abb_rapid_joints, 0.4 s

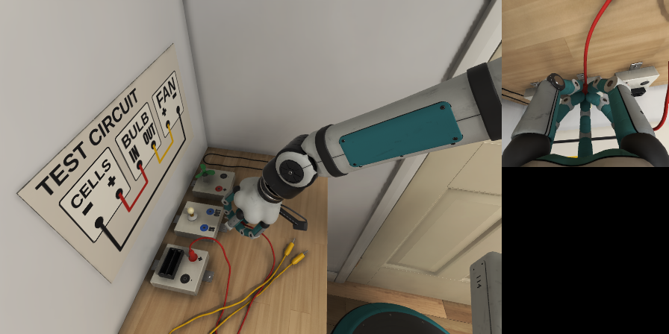R joints -2 18 114 14 21 -49, 651 48 930, 46 10 -88, 67 61 43, 11, tips 0 -18 145, 15 -3 143, 5 7 140, -9 12 144, -8 -3 140. Torso joints 602. Camera 464 326 1452, 33 -61 -72, -88 -47 -1
MoveAbsJ [-2.5,18.1,113.7,13.9,20.7,-48.7], vmax, fine, tool0;
g_MoveTo 11.3;
Set_thumb [0.0,-17.9,144.6];
Set_index [14.8,-2.8,143.4];
Set_middle [5.2,6.8,139.6];
Set_ring [-8.6,11.6,144.0];
Set_little [-8.4,-3.1,140.4];
Set_torso [601.7];

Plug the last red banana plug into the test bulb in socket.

MoveAbsJ [-4.1,24.3,106.8,16.4,21.2,-61.7], vmax, fine, tool0;
g_MoveTo 0.0;
Set_thumb [0.5,-5.5,137.3];
Set_index [-2.7,-9.2,134.4];
Set_middle [3.2,2.8,137.6];
Set_ring [-1.7,3.2,137.8];
Set_little [-2.8,-1.3,137.0];
